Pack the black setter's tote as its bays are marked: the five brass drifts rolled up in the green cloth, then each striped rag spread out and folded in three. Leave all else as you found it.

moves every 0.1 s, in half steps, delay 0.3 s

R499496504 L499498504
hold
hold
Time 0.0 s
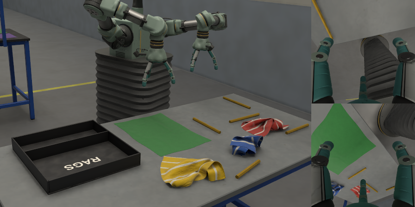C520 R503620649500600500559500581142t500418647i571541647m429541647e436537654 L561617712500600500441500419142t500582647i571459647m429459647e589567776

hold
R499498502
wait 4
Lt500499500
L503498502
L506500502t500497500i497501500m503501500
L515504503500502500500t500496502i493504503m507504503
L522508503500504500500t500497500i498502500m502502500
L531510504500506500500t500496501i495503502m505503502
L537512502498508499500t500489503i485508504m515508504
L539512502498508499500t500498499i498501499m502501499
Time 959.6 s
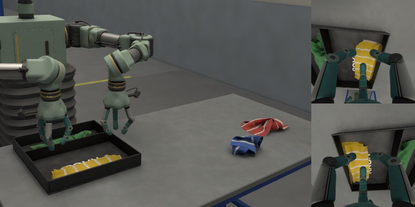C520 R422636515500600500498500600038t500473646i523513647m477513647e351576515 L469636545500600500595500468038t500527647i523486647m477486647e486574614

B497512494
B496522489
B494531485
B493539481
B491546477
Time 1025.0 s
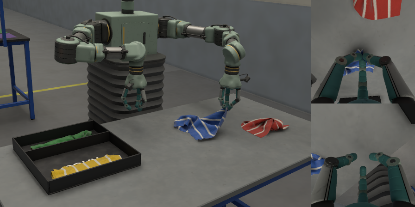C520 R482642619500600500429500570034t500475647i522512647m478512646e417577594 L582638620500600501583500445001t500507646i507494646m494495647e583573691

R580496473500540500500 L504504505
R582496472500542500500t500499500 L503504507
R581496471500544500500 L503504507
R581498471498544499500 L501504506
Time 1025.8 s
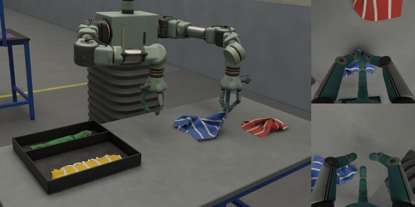C520 R504642611500600501461499592035t500474647i522512647m478512646e436579595 L583640621500600500583500445001t500507646i507494646m494495647e584574692

R581498471498542499500 L502504504
R581500471498542499500 L502504504
R581506474498544499500 L503506507
R583514475498544499500 L505510508
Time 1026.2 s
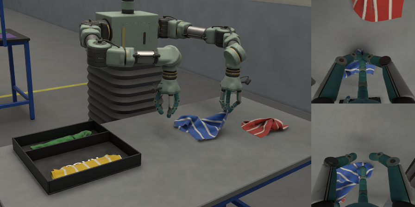C520 R520642605499600501487499599035t500474647i522512647m478512646e451581598 L584641622500600500583500445001t500507646i507494646m494495647e584575693

R584524478498542499500 L506512509
R584530481498542499500 L506512509
R577532484498538499500 L506512509
R566530486498534499500 L505510508
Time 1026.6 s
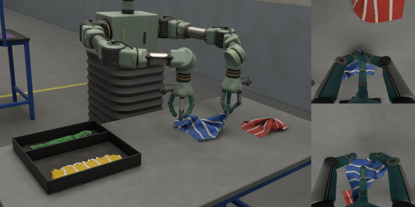C520 R532643601499600500508500600035t500474647i522512647m478512646e461582602 L584642622500600500583500444001t500507646i507494646m494495647e585576693

R547522490498526499500 L503508507
R530514494498518499500 L501504506
hold
hold
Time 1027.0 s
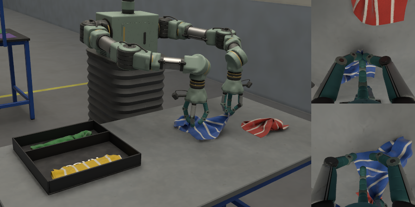C520 R545649598499600500530500595035t500474647i522512647m478512646e476585611 L586645623500600500583500445001t500507646i507494646m494495647e585577694

hold
hold
hold
hold
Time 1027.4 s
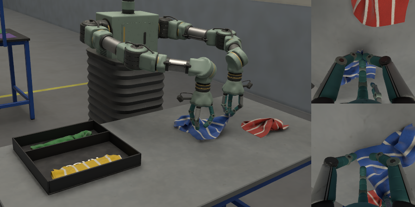C520 R549651597499600500537500593035t500474647i522512647m478512646e481586615 L586646623500600500583500445001t500507646i507494646m494495647e586578694

hold
R494496501 L494496501
L493496500
hold
R494496501
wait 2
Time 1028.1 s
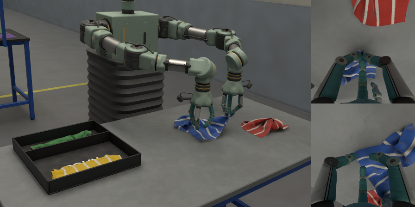C520 R549651597500600500537501593035t500474647i522512647m478512646e481586615 L586646623500600500583500445001t500507646i507494646m494495647e586578694

hold
R499500502
R501506503501498498500
R506514502
R511522502501496498500
R514530500500494500500
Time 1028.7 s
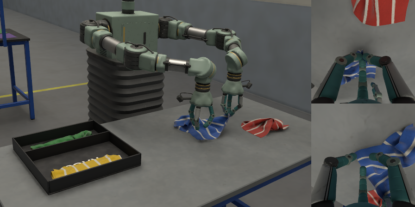C520 R549651596500600500537501593035t500474647i522512647m478512646e481586615 L586646623500600500583500445001t500507646i507494646m494495647e585578694

R516538501500494500500
R511540502
R504536505
R498526503
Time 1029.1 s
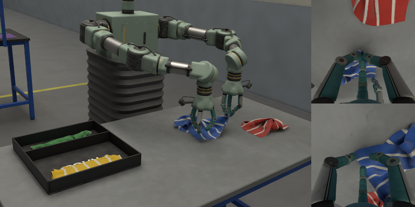C520 R552655596500600500535500594035t500474647i522512647m478512646e484588618 L586646623500600500583500445001t500507646i507494646m494495647e585578694

R496516502
R495508504
R495502504
hold
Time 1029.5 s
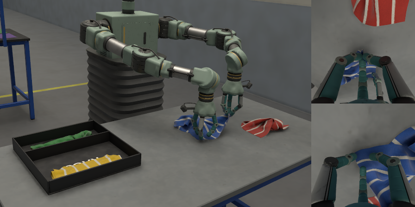C520 R554661596500600500534500594035t500474647i522512647m478512646e488591623 L586646623500600500583500445001t500507646i507494646m494495647e585578694

hold
hold
hold
hold
R490494505
